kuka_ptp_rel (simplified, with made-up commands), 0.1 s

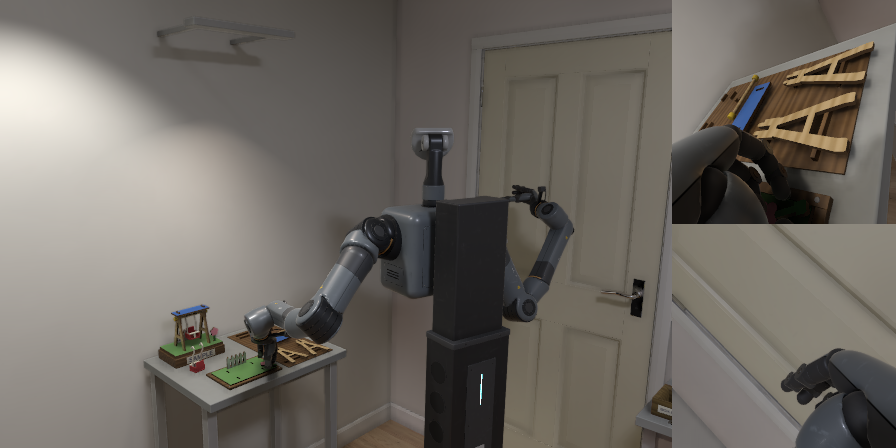R joints -17 12 91 127 -82 65 -139, 243 -533 513, 94 35 3, 34 -92 20, 96, tips 17 -13 122, 29 106 123, 6 107 125, -18 107 121. L joints -35 50 4 119 66 -44 -30, 366 390 10, 2 -3 -100, -87 50 -3, 6, tips 17 -31 107, 25 -62 109, 6 -44 75, -13 -40 66. Torso joints 668. Base. Camera -1169 1048 776, 85 -50 -18, -51 -86 0

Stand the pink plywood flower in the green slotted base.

L: GRIP(0.2)
